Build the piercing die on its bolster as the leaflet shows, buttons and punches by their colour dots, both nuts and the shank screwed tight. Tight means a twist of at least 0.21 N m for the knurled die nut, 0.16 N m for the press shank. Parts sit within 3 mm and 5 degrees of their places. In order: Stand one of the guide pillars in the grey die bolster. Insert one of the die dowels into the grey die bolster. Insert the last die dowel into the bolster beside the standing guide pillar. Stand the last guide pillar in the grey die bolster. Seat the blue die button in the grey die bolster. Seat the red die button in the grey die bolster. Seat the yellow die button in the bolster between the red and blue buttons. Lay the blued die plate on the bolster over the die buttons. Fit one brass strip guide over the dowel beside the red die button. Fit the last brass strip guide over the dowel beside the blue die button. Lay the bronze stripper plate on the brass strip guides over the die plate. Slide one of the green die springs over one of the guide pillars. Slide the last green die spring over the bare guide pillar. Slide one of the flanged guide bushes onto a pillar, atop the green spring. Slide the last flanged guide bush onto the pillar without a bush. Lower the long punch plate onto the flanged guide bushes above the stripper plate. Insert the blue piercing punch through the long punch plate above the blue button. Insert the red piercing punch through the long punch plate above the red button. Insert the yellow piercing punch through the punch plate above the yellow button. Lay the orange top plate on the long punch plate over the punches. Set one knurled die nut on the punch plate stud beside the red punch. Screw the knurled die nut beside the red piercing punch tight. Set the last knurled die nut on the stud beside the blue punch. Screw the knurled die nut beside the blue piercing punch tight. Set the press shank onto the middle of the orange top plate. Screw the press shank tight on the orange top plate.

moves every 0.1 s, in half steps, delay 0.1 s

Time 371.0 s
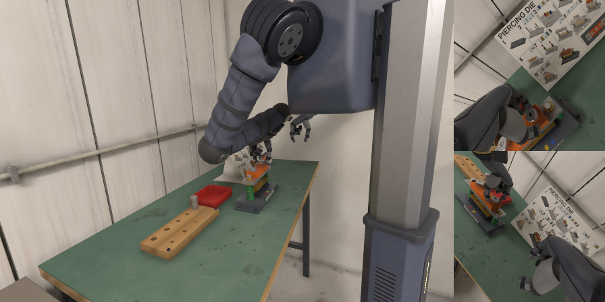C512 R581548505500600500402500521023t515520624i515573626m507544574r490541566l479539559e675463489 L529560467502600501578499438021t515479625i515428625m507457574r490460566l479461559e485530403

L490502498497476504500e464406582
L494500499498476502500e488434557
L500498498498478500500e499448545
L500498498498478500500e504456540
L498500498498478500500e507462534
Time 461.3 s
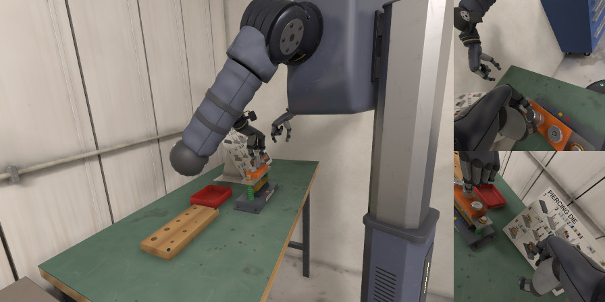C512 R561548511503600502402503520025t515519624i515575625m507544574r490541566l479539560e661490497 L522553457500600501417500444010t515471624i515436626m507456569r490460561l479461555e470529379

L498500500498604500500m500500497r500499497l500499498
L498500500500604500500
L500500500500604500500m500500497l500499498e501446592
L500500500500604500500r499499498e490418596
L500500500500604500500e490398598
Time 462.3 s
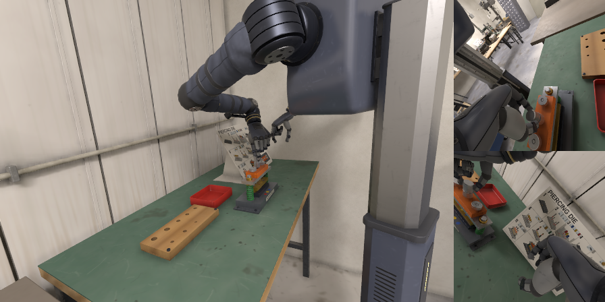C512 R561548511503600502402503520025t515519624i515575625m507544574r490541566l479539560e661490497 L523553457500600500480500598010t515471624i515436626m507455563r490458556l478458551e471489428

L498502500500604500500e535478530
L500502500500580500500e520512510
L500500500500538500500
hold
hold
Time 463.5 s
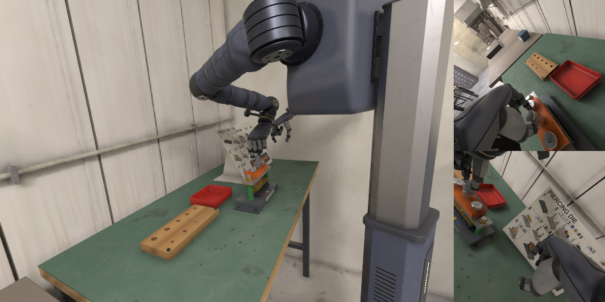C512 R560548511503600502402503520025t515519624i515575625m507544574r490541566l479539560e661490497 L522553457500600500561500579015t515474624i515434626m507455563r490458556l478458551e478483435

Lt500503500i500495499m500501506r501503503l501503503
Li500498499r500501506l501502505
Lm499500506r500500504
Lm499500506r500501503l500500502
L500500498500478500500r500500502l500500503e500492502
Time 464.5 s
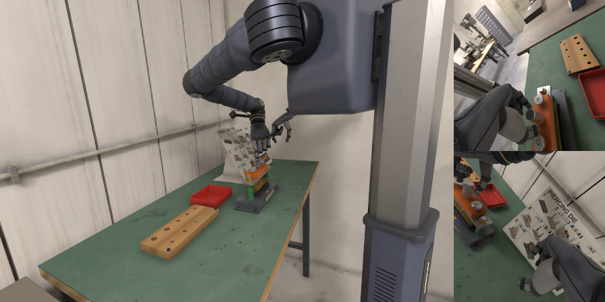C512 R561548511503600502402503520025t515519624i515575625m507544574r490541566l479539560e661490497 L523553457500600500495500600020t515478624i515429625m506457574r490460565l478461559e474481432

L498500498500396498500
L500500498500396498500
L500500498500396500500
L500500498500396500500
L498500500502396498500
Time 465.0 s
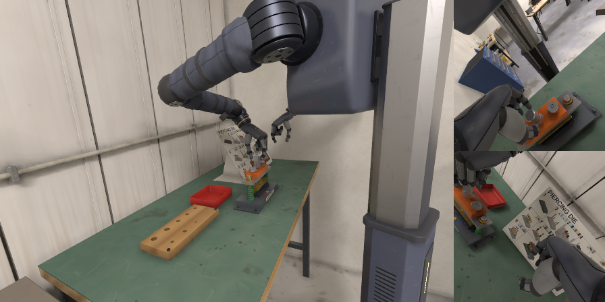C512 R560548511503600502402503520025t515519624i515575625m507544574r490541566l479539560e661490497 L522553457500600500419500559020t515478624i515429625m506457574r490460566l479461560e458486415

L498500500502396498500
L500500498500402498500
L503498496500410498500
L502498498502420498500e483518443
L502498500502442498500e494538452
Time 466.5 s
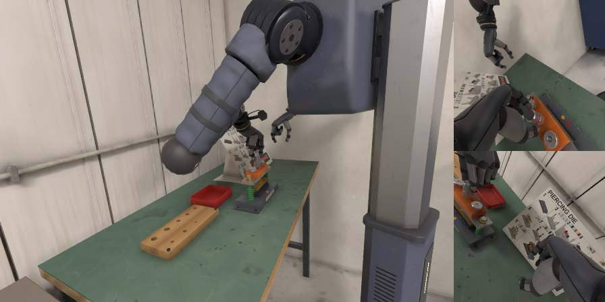C512 R560548511503600502402503520025t515519624i515575625m507544574r490541566l479539560e661490497 L522553457501600500438501421020t515478624i515429625m506457574r490460566l479461560e468527373

hold
hold
Lt501494500i500504500
hold
Lt500495500i499504500
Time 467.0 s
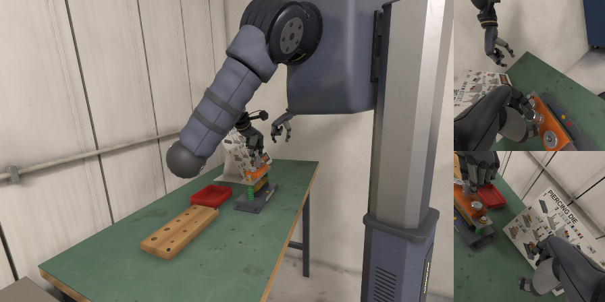C512 R560548511503600502402503520025t515519624i515575625m507544574r490541566l479539560e661490497 L522553457500600500439500421016t515475625i515431625m506457574r490460566l479461560e470529373

Lt500495500i500504500
Lt500498500i500505500
Lt500501500i500505500
Lt500498499i500501499
Lt500493498i500505498m500500499r500500499l500500499
Lt501488497i501509497m500500497r500500497l500500497
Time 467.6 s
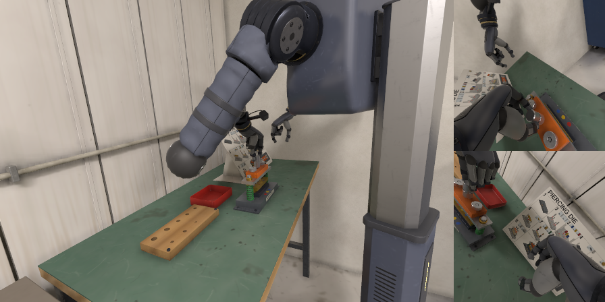C512 R561548511503600502402503520025t515519624i515575625m507544574r490541566l479539560e661490497 L522553457500600500439500421012t515472625i515435625m506456574r490460566l479461560e470529373

Lt501487496i501511497
L500498500500516500500t501488497m500500497r500500497l501500497
L500500500500556500500m500500497r500500497l501499497
L500500500500590500500m500500497
L500500500500602500500m500500497r500500497l500500498
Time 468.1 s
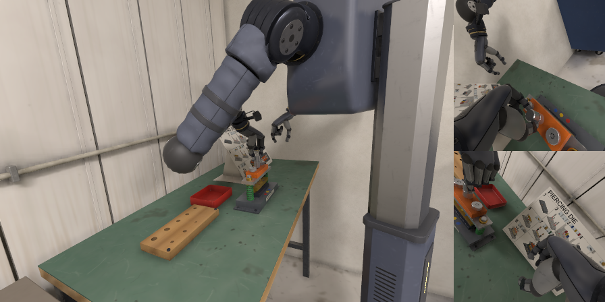C512 R560548511503600502402503520025t515519624i515575625m507544574r490541566l479539560e661490497 L522553457500600501425500434009t515470624i515436625m506456570r490460562l479461556e468527376

L500500500500604500500m500500497r500499497l500500498
L500500500498604500500
L500500500498604500500i502511497m500500497r500499498l500499498
L500500500500606500500
L502498500500606500500e511444594
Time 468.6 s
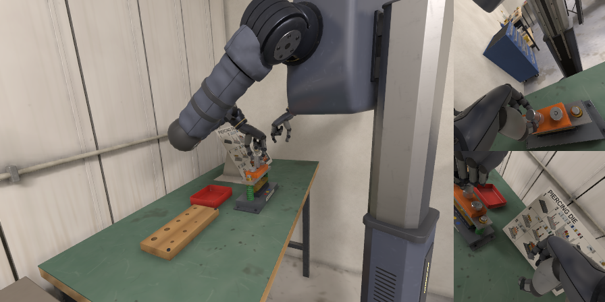C512 R561548511504600502402503520025t515519624i515575625m507544574r490541566l479539560e661490497 L522553457500600500403500524009t515470624i515435625m506456566r490459558l479460553e466518397

L500498498500604500500t500489497m500499498r500499499l500499499e500412598
L500500500500604500500e504392597
L500500500500604500500e520392592
L500500498500602500500r499499499e534404581
L500500500500602500500e545414571
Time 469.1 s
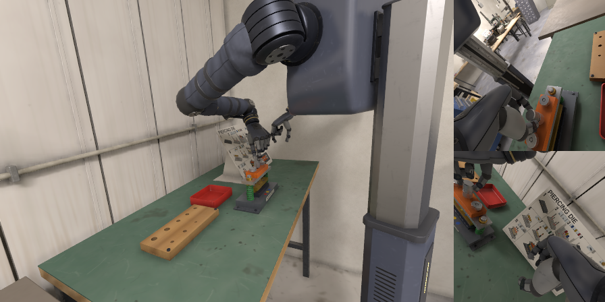C512 R561548511504600502402503520025t515519624i515575625m507544574r490541566l479539560e661490497 L523553457500600500477500597010t515470624i515436625m506455563r490458556l478458551e469495423

L498500500500604500500
L498500498500604500500
L498500498498588500500e525496517
L498500500498548500500
hold
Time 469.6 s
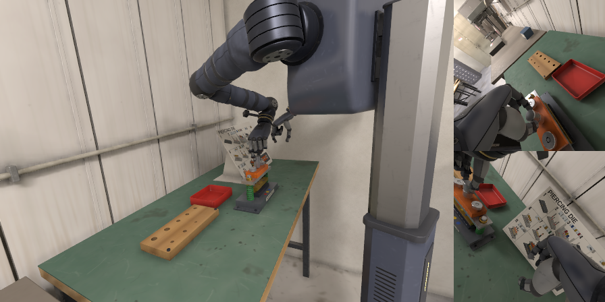C512 R561548511503600502402503520025t515519624i515575625m507544574r490541566l479539560e661490497 L523553457500600499560501580010t515471624i515436625m506455563r490458556l478458551e478482435

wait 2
Lt501493498i501506498
Lt500499500i500501500
Lt500501500i500499500
Lt500502500i500497500
Lt500503500i500496500
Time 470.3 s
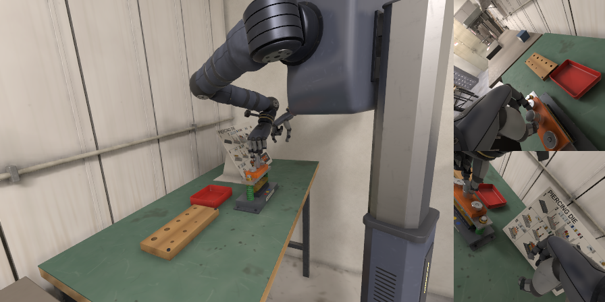C512 R561548511503600502402503520025t515519624i515575625m507544574r490541566l479539560e661490497 L522553457500600499562501579013t515473624i515435625m506455563r490458556l478458551e479482435

Lt500503500
hold
Lt500502500i500499500m500501505r500500503l501502502
L500500498502484500500i500499500m500501506r500501504l501503503
L500500498502444500500i500499500m500500506r500502508l500502505e487496493
L500500500500410500500i500499500m500500503
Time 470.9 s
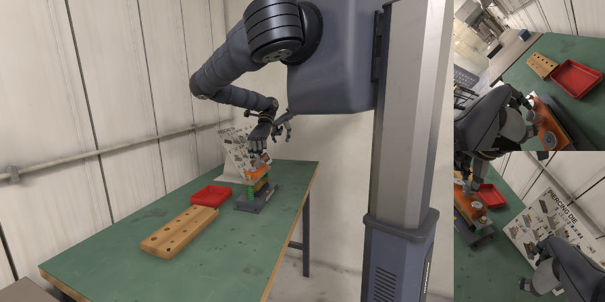C512 R561548511503600502402503520025t515519624i515575625m507544574r490541566l479539560e661490497 L522553457500600500558500582018t514476624i515431625m506456567r490458558l479460553e478483435

L500498502500396500500m500500502l501500503
L498500500498396500500m500500502r500500502l501500502
L498500498500396498500m500500502r500500502
L500500498500396498500m500500502l500500502
L500500498500396500500m500500502
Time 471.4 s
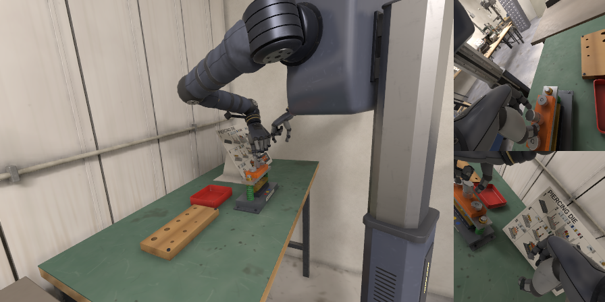C512 R560548511503600502402503520025t515519624i515575625m507544574r490541566l479539560e661490497 L522553457500600500470500595019t514476624i515429625m506456571r490460565l479461558e468486426

L498500500500396500500m500500502
L498500500502396498500m500500502
L500500498502396498500m500500502e447510413
L500498498502396498500
L500500498500400498500
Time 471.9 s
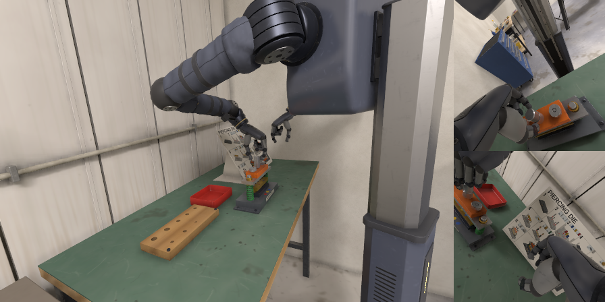C512 R560548511503600502402503520025t515519624i515575625m507544574r490541566l479539560e661490497 L522553457500600500404500527018t514476624i515429625m506457574r490460566l478461559e453490406

L502500498500406498500
L504498499502414500500e482518437
L502498498502436500500e495536448
L500498498502460498500e502538462
L502498500502472498500e512548470
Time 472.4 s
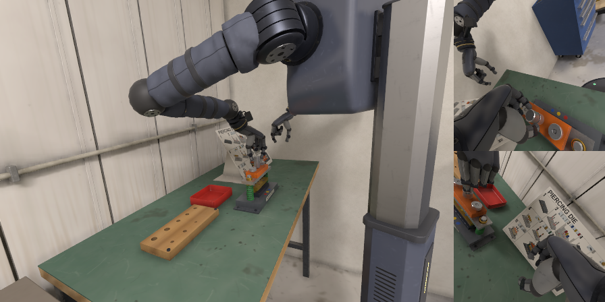C512 R561548511503600502402503520025t515519624i515575625m507544574r490541566l479539560e661490497 L522553457500600500414500449018t514476624i515429625m506457574r490460566l478461559e447493389

L504500501502474500500e531586459
L504500501500474502500e560624449
L500500500500474502500e580632447
L498502500500474500500e589616453
L498502498500476500500e585592465
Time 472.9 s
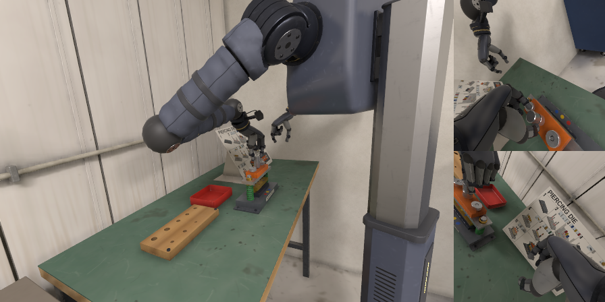C512 R560548511503600502402503520025t515519624i515575625m507544574r490541566l479539560e661490497 L523553457500600501430501428018t514476624i515429625m506457574r490460566l478461559e459518377

L498502498500486502500
L500500500e519516496
hold
hold
L500500500t501495500i500504500
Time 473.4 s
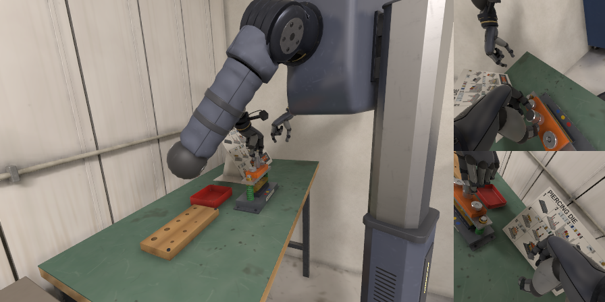C512 R560548511503600502402503520025t515519624i515575625m507544574r490541566l479539560e661490497 L522553457500600500439500421018t514476624i515429625m506457574r490460566l478461559e471530373

hold
Li500504500
Lt500496500i500504500
Lt500496500i500504500
Lt500501500i500504500
Lt500497499i500503499
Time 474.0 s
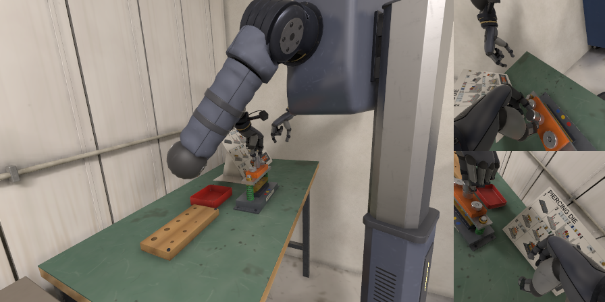C512 R560548511503600502402503520025t515519624i515575625m507544574r490541566l479539560e661490497 L522553457500600500439500421011t515471625i515434626m506456574r490460566l478461559e471530373

Lt501492498i501507498m500500498r500500498l501499499
Lt501487497i501510497m500500497r500500497l501500497
Lm500500497l501499497
L500500500500508500500i502511497m500500497r500500497
L500500500500546500500i502511497m500500497r500500497l501500498
L500500500500586500500m500500497l500500498
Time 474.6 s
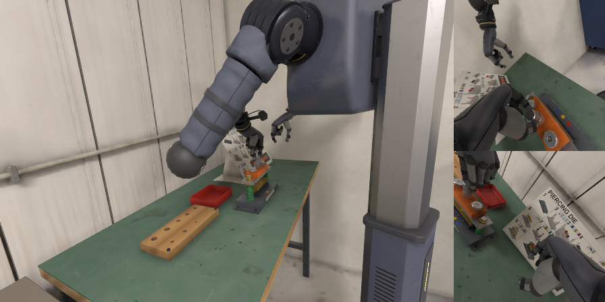C512 R560548511503600502402503520025t515519624i515575625m507544574r490541566l479539560e661490497 L522553457500600500434500425009t515470624i515436625m507456570r490460562l479460556e470530373

L500500500500602500500m500500497r500500497l500500498
L500500500500604500500
L500500500500604500500m500500497r500499497l500499498
L500500500500604500500
L500500500498604500500m500500497r500499498l500499498
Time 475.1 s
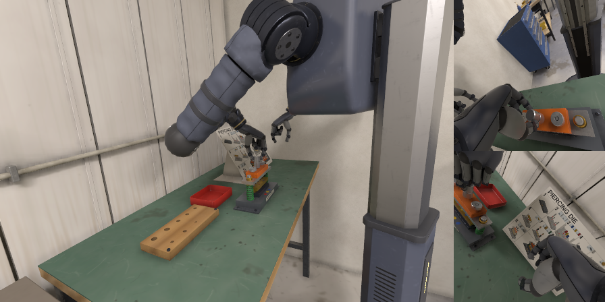C512 R561548511504600502402503520025t515519624i515575625m507544574r490541566l479539560e661490497 L522553457500600501401500511009t515470624i516435625m507456566r490460559l478460553e465520391

L502500500498606500500e513448595
L502500498500606500500e502416598
L500500498500604500500m500499499r500499499l500499499e502396597
L500500498500602500500e515390593
L500500500500602500500e531400584
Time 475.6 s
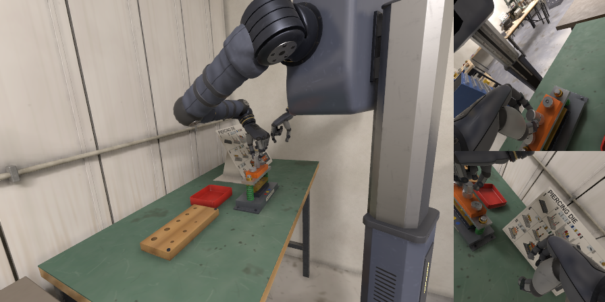C512 R560548511504600502402503520025t515519624i515575625m507544574r490541566l479539560e661490497 L523553457500600500455500589010t516470625i516436625m507456563r490459557l478458551e467502417

L500500500500604500500r499499499e543420570
L500500498500604500500e545436556
L498502498500604500500
L498500500498594500500e529504518
L500500500498556500500
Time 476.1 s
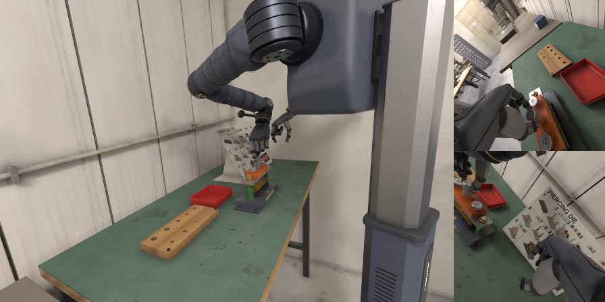C512 R561548511503600502402503520025t515519624i515575625m507544574r490541566l479539560e661490497 L523553457500600500548500588010t516470625i515436625m507455563r489458556l478458551e477482434

L500500498500518500500
hold
hold
Lt500492498i501507498
Lt500498499i500502499
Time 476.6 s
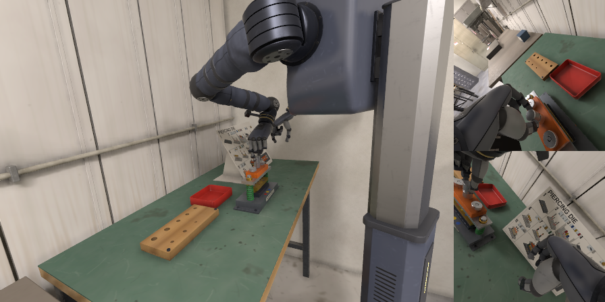C512 R561548511503600502402503520025t515519624i515575625m507544574r490541566l479539560e661490497 L523553457500600499561501579010t516470625i516436625m507455563r489458556l478458551e479484435

Lt500501500i500499500
Lt500502500i500498500
Lt500503500i500497500
L500500500t500505500i500496500m500500501r500500501
Lm500501505r501502503l500501501
Lm500500506r500502506l501502505
L500500500500490500500i500499500m500500506r500501504l501503505
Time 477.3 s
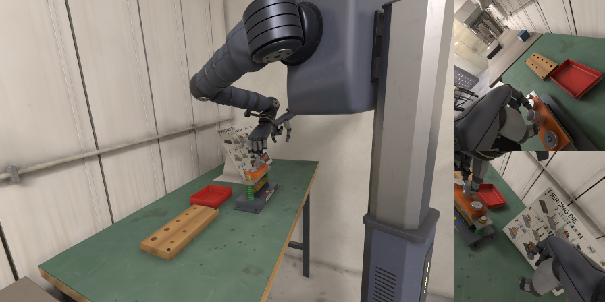C512 R561548511503600502402503520025t515519624i515575625m507544574r490541566l479539560e661490497 L523553457500600499561501579018t516476625i515431625m507456565r490458557l478458551e479484435

L500500500500452500500t499500500m500500506r500500503l501502505e492476500
L498500500500414500500r500500502l500500503e479474494
L498498502500398500500r500500502l500499503
L500500500500396500500m499500502r500500502l500500502
L500500498500394500500r500500502
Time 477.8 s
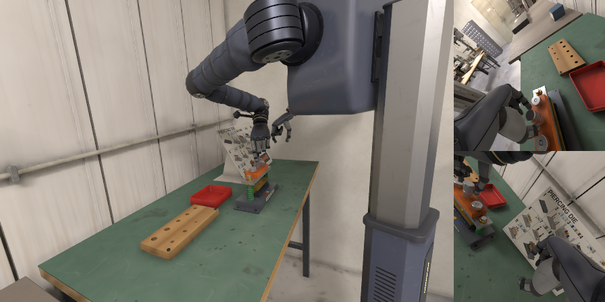C512 R561548511503600502402503520025t515519624i515575625m507544574r490541566l479539560e661490497 L523553457500600499513501599019t515477625i515430625m507456573r490460563l478460558e475482433

L498500498500394498500r500500502e441528439
L498498500502396498500r500500502l501500501
L498500500502396500500
L500500500500396498500
L500500498500396498500
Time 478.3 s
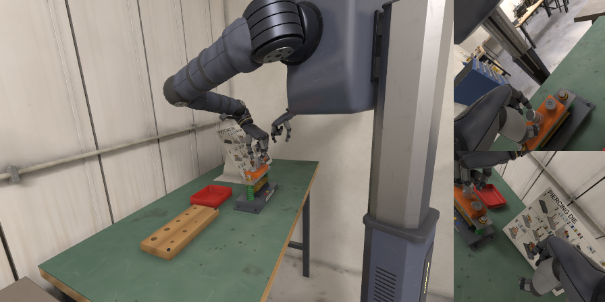C512 R560548511503600502402503520025t515519624i515575625m507544574r490541566l479539560e661490497 L522553457500600500431500573019t515477625i516430625m506456574r490460565l479461559e460487417

L500498498500394498500
L500498498502396498500
L500498500502406500500
L502498498502416500500e478502446
L502498500502434498500e490526451
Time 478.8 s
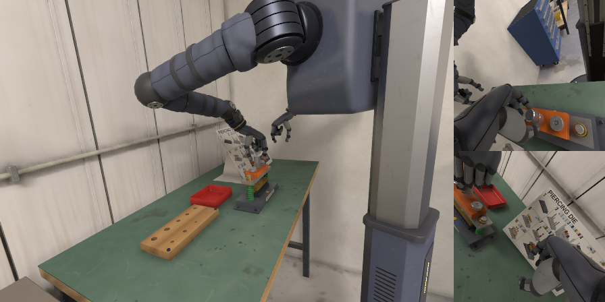C512 R560548511503600502402503520025t515519624i515575625m507544574r490541566l479539560e661490497 L522553457499600500403499476019t515477625i516430625m506456574r490460566l479461560e448486397

L502498500501456496500e498534463
L500500500500472498500e501530474
L504500499502480500500e512552472
L504498501502480500500e534600454
L502500500500478500500e555626444
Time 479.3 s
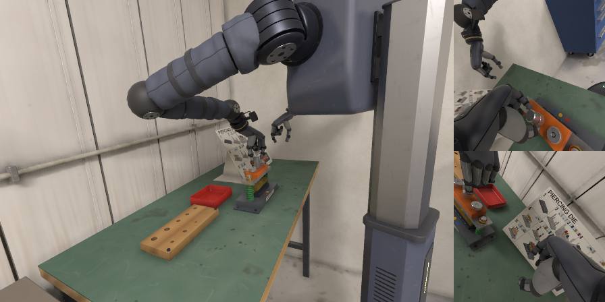C512 R560548511503600502402503520025t515519624i515575625m507544574r490541566l479539560e661490497 L523553457501600501420501439019t515477625i516430625m506456574r490460566l479461560e448495387

L498502498500478502500e568620449
L498500500500478502500e574604458
L500500502500478502500e576590467
L500502500500480502500e569570473
L500502498500488502500
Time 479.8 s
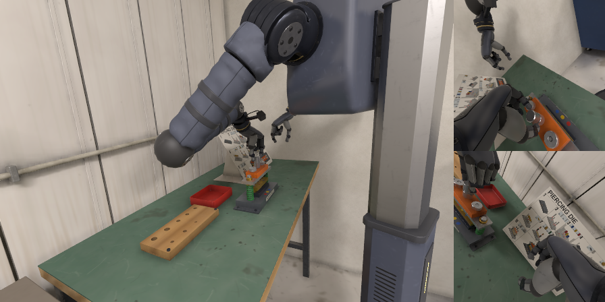C512 R560548511503600502402503520025t515519624i515575625m507544574r490541566l479539560e661490497 L523553457501600500435501424019t515477625i516430625m506456574r490460566l479461560e465525374

hold
hold
Lt500497500
Lt500494500i499504500
hold
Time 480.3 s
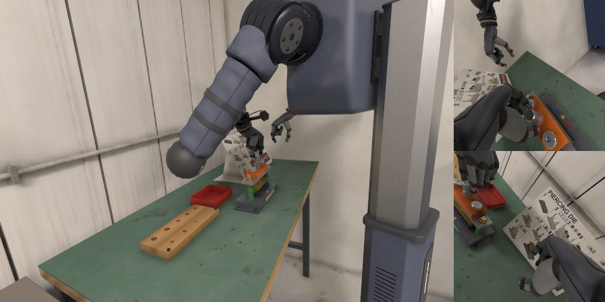C512 R560548511503600502402503520025t515519624i515575625m507544574r490541566l479539560e661490497 L522553457500600500439500420019t515476625i516430625m506456574r490460566l479461560e470529373

Lt500495500i500504500
Lt500498500i500505500
Lt500500499i500505500
Li500505500
Lt500494499i500503499
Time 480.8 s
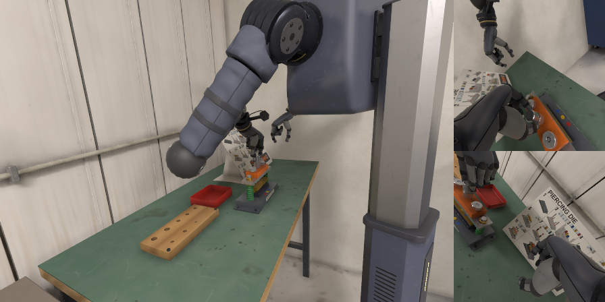C512 R560548511503600502402503520025t515519624i515575625m507544574r490541566l479539560e661490497 L523553457500600500439500421012t515472625i515435626m506456574r490460566l479461560e470529373

Lt501489498i501507498m500500497r500500498l500500498
L498500500t502485497i502510497r500500497
Lt501487497m500500497l501500497
L500500500500532500500t501487497i502511497m500500497r500500497
L500500500500574500500m500500497r500500497l501500497
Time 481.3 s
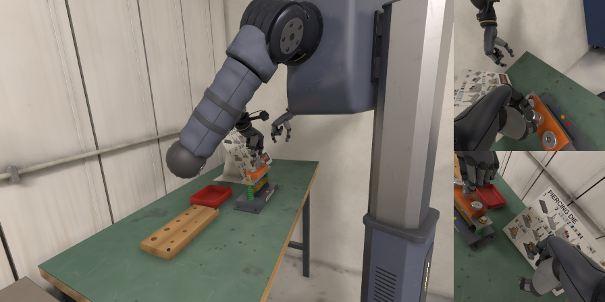C512 R560548511503600502402503520025t515519624i515575625m507544574r490541566l479539560e661490497 L522553457500600500439500421009t515470624i516436626m506456572r490460563l479461558e470529373

L500500502500598500500m500500497
L500500502500604498500m500500497r500500497l500500498e490472576
L500500500500604498500m500500497l500500498
L500500500500604500500
L502500500500604500500m500500497r500499498l500499498
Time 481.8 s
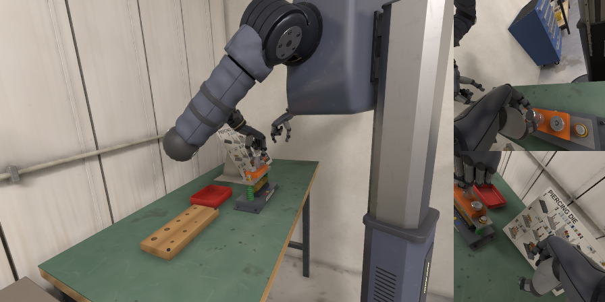C512 R560548511504600502402503520025t515519624i515575625m507544574r490541566l479539560e661490497 L522553457500600501401500484009t516470625i516435626m506456567r490460560l479461554e465521389

L502500500498606500500e517456595
L502500500500606502500e506426599
L502500500500604502500m500499498r500499499l500499499e502400600
L502500500500604500500e510390598
L500500500500604500500e526398589
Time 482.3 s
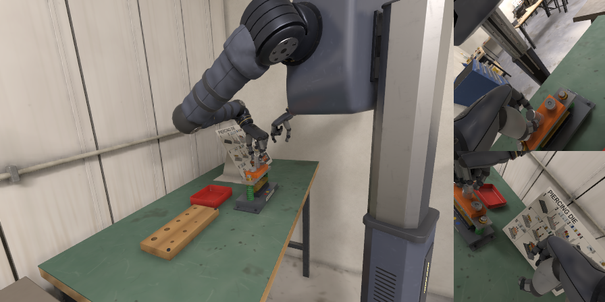C512 R560548511504600502402503520025t515519624i515575625m507544574r490541566l479539560e661490497 L522553457501600500439500579010t516470625i516436626m506456564r490459557l479459552e467505415

L500500500500604502500r499499499l500499499e539414576
L500500498500604502500e547422567
L498500498500604500500
L498502498500604500500e533482527
L498500498500574500500e520504512
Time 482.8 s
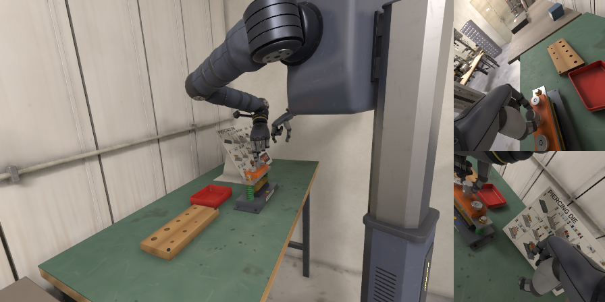C512 R561548511503600502402503520025t515519624i515575625m507544574r490541566l479539560e661490497 L522553457500600500532500595010t516470625i516435626m506455562r490458556l478458551e476483434

L498500498500530502500
hold
L498500500500500500500
hold
Lt500489497i501510497r500499500
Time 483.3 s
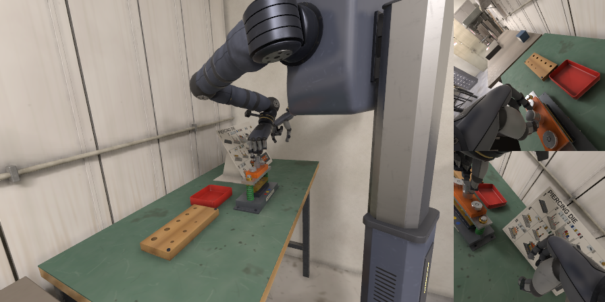C512 R561548511503600502402503520025t515519624i515575625m507544574r490541566l479539560e661490497 L522553457500600500562501578010t516470625i516436626m506455562r490458556l478458551e479483435

Lt500495499i500505499
Lt500501500i500499500r500501500
Lt500502500i500498500r500501500
Lt500502500i500497500
Lt500503500i500496500
Lt500506500i500496500m500501504r500501502l500501501
